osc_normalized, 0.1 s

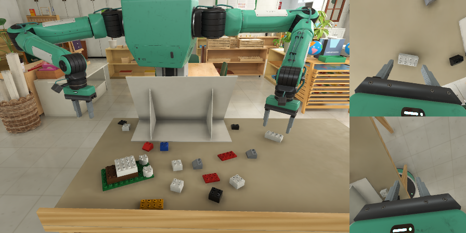R 451 -218 848, -1 0 -100, 4 -100 0, 46. L 280 551 798, 1 0 -100, -45 -89 0, 78. Base. Camera 1081 336 1211, -86 -23 -45, -25 97 -1

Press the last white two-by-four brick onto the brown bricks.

[0.000, 0.000, 0.000, 0.000, 0.000, 0.000, 0.16, 0.000, 0.000, 0.000, 0.000, 0.000, 0.000, -0.43, 0.000, 0.000, 0.000]
